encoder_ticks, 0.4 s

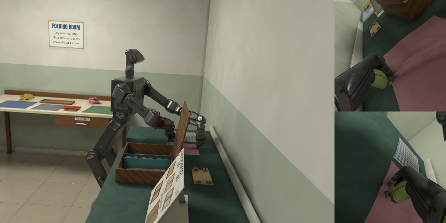R joints 67 27 -104 103 70 -35 -22, 349 30 15, 11 1 -99, -15 99 0, 10, tips 15 26 124, 16 59 125, 6 44 75, -10 40 66, -21 39 59. L joints 55 14 -56 47 84 -64 -66, 568 57 14, -1 -1 -100, -15 99 -1, 0, tips 13 -38 123, 17 -51 124, 7 -45 63, -10 -43 56, -22 -41 51. Torso joints 474. Base. Camera 758 -2047 777, -20 95 -23, 97 22 6
2807,2354,859,3220,2843,1652,1798,10,15,26,124,16,59,125,6,44,75,-10,40,66,-21,39,59,2670,2202,1406,2586,3001,1324,1300,0,13,-38,123,17,-51,124,7,-45,63,-10,-43,56,-22,-41,51,474,0,0,2048

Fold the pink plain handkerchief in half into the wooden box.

2803,2353,858,3215,2844,1654,1794,5,15,27,124,17,51,126,6,44,75,-10,40,66,-21,39,60,2670,2201,1407,2579,3002,1325,1294,0,17,-51,119,19,-40,120,7,-44,63,-11,-42,56,-21,-41,52,474,0,0,2048
